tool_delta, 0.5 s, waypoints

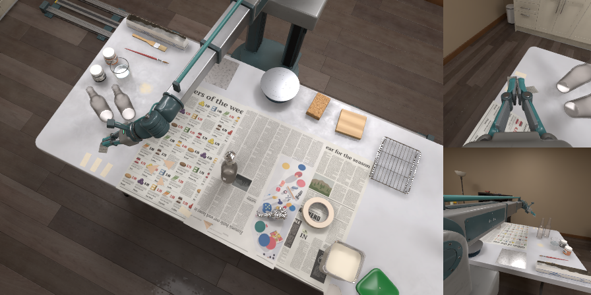R -395 1228 496, -83 55 -5, -6 0 100, 1. Base. Camera 1436, 1 93 36, 100 -1 0

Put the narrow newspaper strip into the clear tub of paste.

R486436376519500488499 B500500500
